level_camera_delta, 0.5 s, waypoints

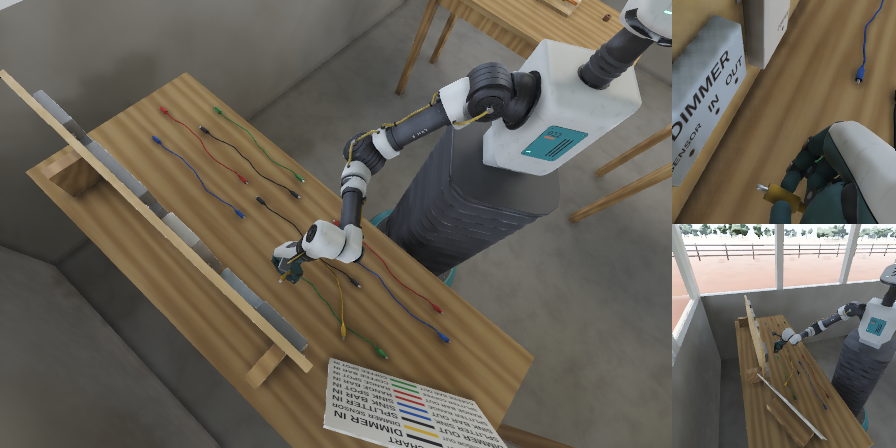R -41 873 196, -1 86 -50, -72 34 60, 2, tips 19 34 106, 18 57 108, 6 45 63, -10 43 56, -22 42 51. Base. Camera 1009, 10 92 38, 99 -11 0

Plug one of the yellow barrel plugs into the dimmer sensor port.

R494504502501501499498t500504499i500496498m501500500r501500500l501499501 B500500500
